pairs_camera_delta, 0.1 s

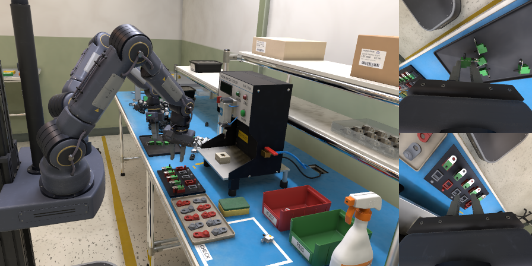R -85 93 1222, -10 86 49, -96 -22 18, 26. L -218 16 1586, 4 99 9, 20 -10 97, 21. Base. Camera 622, 5 -94 -34

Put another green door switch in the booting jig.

R: position x=-9 y=-10 z=+26 rotation rx=+7.5 ry=-21.0 rz=-11.6 | L: position x=+15 y=+9 z=-37 rotation rx=-8.1 ry=-23.1 rz=-3.3 grip=-21 | base forward=+0 left=+0 turn_left=+0.0
